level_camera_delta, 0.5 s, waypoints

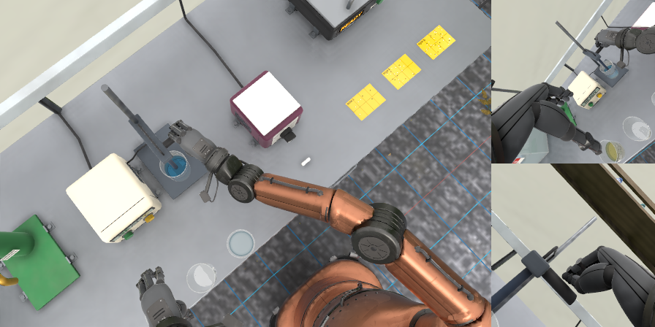R -181 870 253, -66 54 51, -43 -84 33, 0, tips 11 41 101, 17 39 104, 3 42 105, -10 42 102. L -138 718 -91, 0 100 0, 65 0 -76, 81, tips 13 10 103, 18 -89 104, 3 -89 105, -11 -90 102. Camera 1074, -1 98 20, 100 1 0

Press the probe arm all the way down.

R539427482500500500581t499447501i503548501m497544503r499547501 L500500500500500500500
